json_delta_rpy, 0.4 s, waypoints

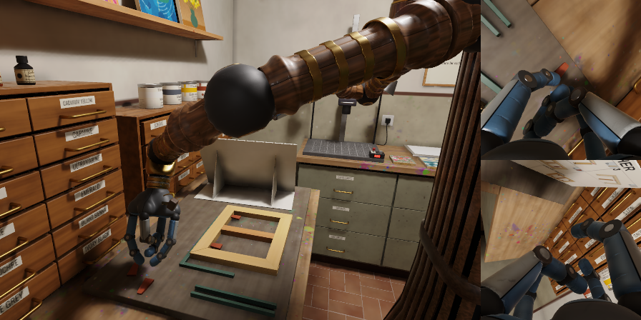R 586 -392 1207, 59 -17 -79, 76 -22 62, 6, tips 0 34 122, 35 0 179, 0 60 179, -35 0 179. L 727 321 954, -5 44 -90, -9 89 44, 0, tips 0 -33 118, 15 0 179, 0 5 157, -20 0 179. Base. Camera 331 886 1423, 26 -92 -29, -96 -28 2

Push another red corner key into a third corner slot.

{"right": {"position": {"x": 0.0, "y": 0.1, "z": -0.1}, "thumb": {"thumb_x": 0.0, "thumb_y": -0.1, "thumb_z": -0.3}, "index": {"index_x": 0.4, "index_y": -0.3, "index_z": -0.8}, "middle": {"middle_x": 0.0, "middle_y": 0.1, "middle_z": 0.2}, "ring": {"ring_x": -0.6, "ring_y": 0.6, "ring_z": -0.2}}, "left": {"position": {"x": 2.7, "y": 8.9, "z": -23.7}, "rotation": {"roll": 1.5, "pitch": -0.2, "yaw": -2.0}, "thumb": {"thumb_x": 0.0, "thumb_y": -1.0, "thumb_z": 1.9}, "index": {"index_x": 0.6, "index_y": 0.0, "index_z": -0.2}, "middle": {"middle_x": 0.0, "middle_y": 9.9, "middle_z": -7.6}, "ring": {"ring_x": 0.1, "ring_y": -0.1, "ring_z": 0.0}}, "base": {"forward": 0.2, "left": 0.1, "turn_left": 0.0}}
